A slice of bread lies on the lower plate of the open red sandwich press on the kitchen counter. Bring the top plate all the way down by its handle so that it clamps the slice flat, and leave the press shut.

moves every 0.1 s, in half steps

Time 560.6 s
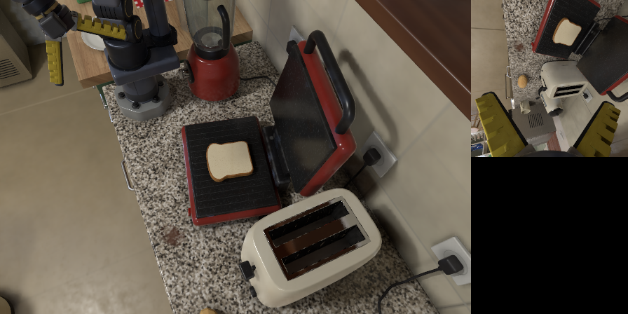C560 R444600350543589485582468547088e421541403

hold
R506500501498496501500
R514498499494490502500
R530498499487480503500
R546496500479468506500
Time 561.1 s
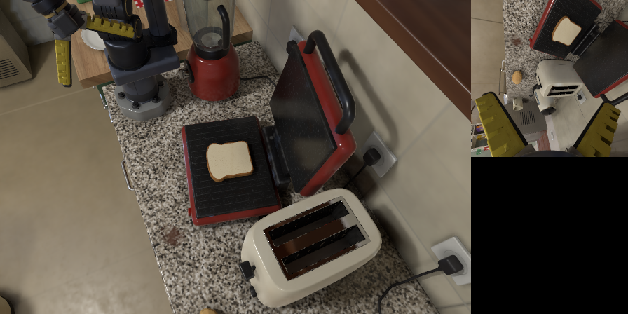C560 R449600350543589484577473558088e422541403

R558494500473460508500
R567492498469454509494
R573492498469448509500
R575492502469446509491
R574492503468448508500
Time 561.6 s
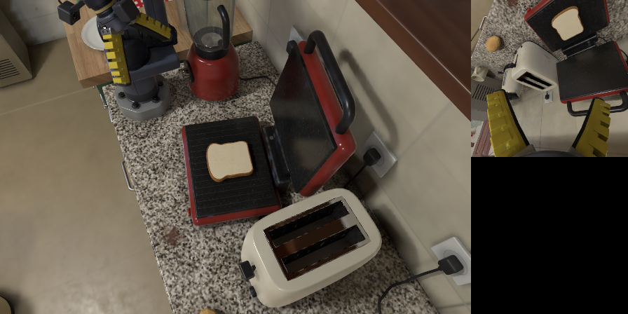C560 R468598350544587479543500590079e427540403

R575492504469448509494
R574492503471446508500
R574494503472446507494
R573496506472446507500e518502471
R575496507472444507494
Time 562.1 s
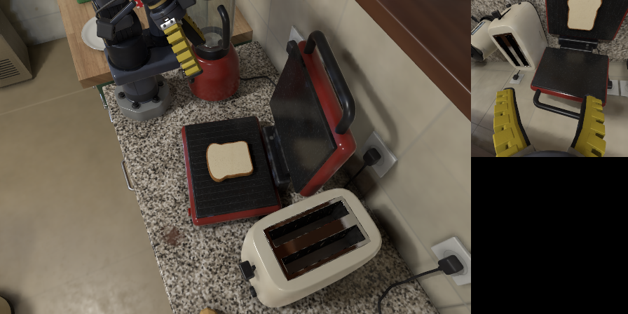C560 R488596351548585479493528596066e433540398

R575496507474444506500
R572496507472446504494
R572496507471446502500
R573498508471446502494
R571500510471446502500
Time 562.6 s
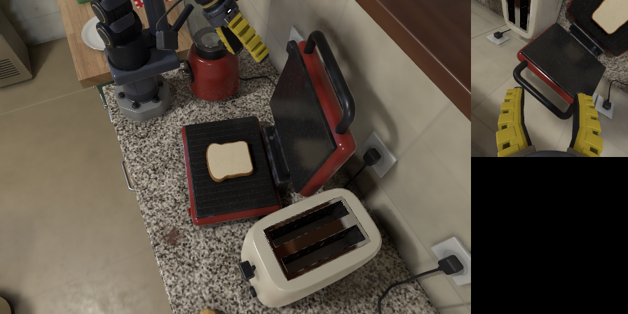C560 R506595353554582483451547573056e442542389

R571502510471446502493
R573504508468446502500
R573504508466448499500
R571508510468448498500
R570514508466450499500
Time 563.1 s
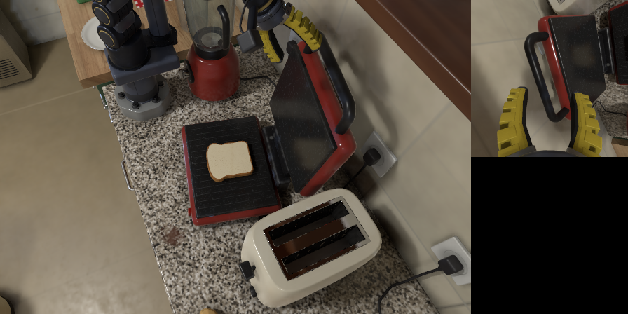C560 R527597355561578489424562519050e453545382

R563518506466454499500
R555518505470458498500
R542520502479472499500
R530522499489486499500
R517516499
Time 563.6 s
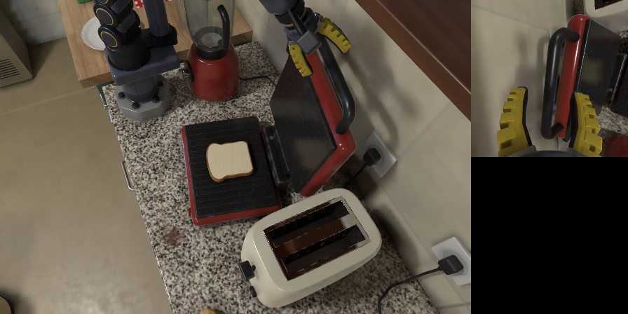C560 R539602356565576491424563486050e463550378

hold
hold
R500502500
R505508496
R512516493
R523526490
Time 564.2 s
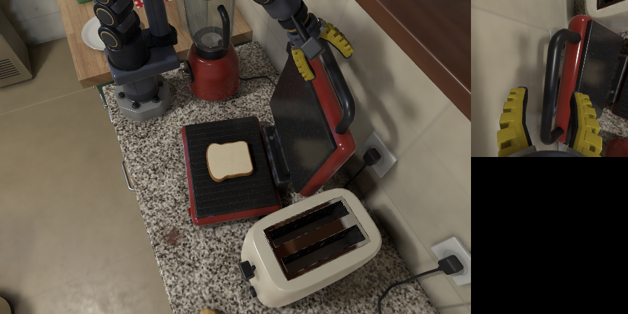C560 R541604355565576491424563486050e465552376

R528536488500502500500
R533542490
R535542493
R530536496
R522526495
